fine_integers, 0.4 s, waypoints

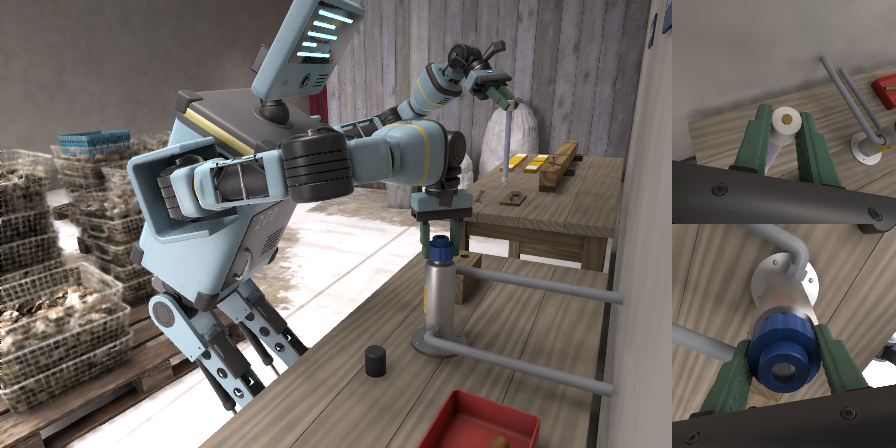R 525 -64 218, 1 -1 -100, -88 -47 0, 50. L 629 331 477, 61 -54 -58, -67 -75 -1, 21. Base. Camera 659 -931 566, -37 88 -31, 93 37 -5
52476,-6433,21766,26897,-16175,193,5050,62884,33115,47672,23678,-9134,12353,2148,0,0,0

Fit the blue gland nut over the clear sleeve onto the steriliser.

52461,-6344,21578,24307,-20030,166,4070,62884,33135,47693,23675,-9132,12357,1587,7,-2,0
